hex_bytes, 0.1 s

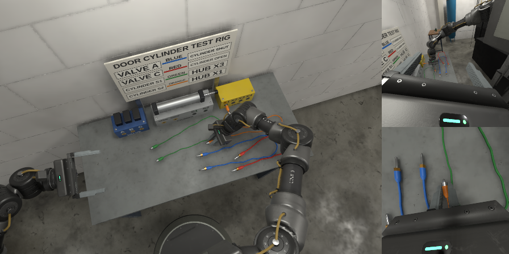R 84 1173 359, -47 86 -18, -36 0 93, 13. L -301 770 138, 98 10 19, 15 30 -94, 110. Base. Camera 2052, -1 94 35, 100 1 0

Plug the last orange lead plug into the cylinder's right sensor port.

81D8107C9800800800FEF800800800800800800000800800800
